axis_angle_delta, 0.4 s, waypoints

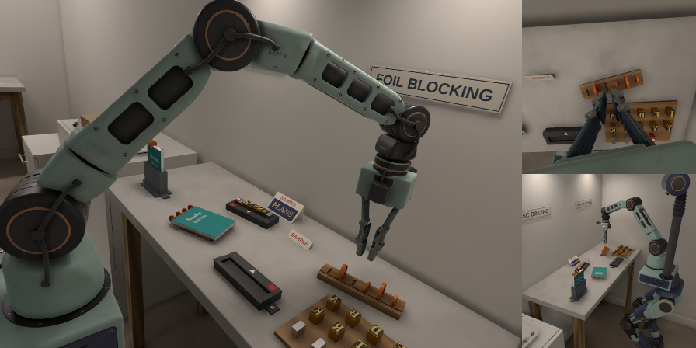R 577 -204 116, 0 0 -100, 29 -96 0, 13. Base. Camera 13 -504 491, 59 72 -37, 80 -60 10

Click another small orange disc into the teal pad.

position: 0.7 -2.0 -3.6; rotation: -0.89 -0.16 0.43 0.5
base: 0.0 0.0 0.0
